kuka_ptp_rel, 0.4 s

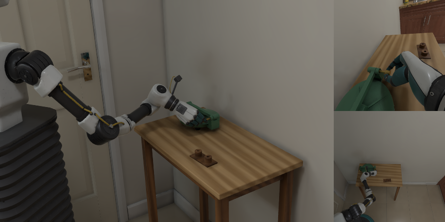R joints 18 33 77 -24 -79 139, 485 -625 65, 60 -42 -68, -58 -82 0, 4, tips 15 32 124, 16 58 125, 7 45 63, -10 43 56, -22 42 51. Torso joints 314. Base. Camera -1026 -1244 810, 82 43 -39, 44 -90 -6

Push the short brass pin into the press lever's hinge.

PTP_REL {A1 2.13, A2 -0.27, A3 -2.90, A4 -0.44, A5 1.44, A6 -0.51}
GRIP(0.0)
